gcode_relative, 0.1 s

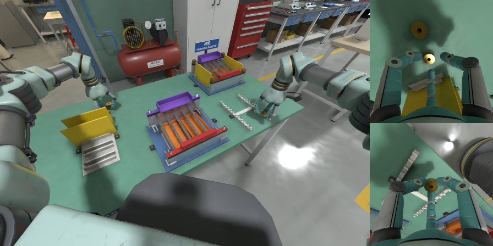R 644 -266 867, 0 0 -100, -77 64 0, 22, tips 0 -19 146, 17 9 145, -16 9 145. L 555 536 840, 0 0 -100, 63 -77 0, 43, tips 0 29 147, 26 -15 147, -25 -14 147. Base. Camera 104 16 1334, 65 13 -75, 19 -98 0

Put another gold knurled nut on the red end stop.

T1 G91 G1 X0.0 Y0.0 Z0.0 A0.0 B0.0 C0.0 S7.0
T2 G91 G1 X-1.2 Y0.3 Z-6.2 A0.0 B0.0 C0.0 S42.7
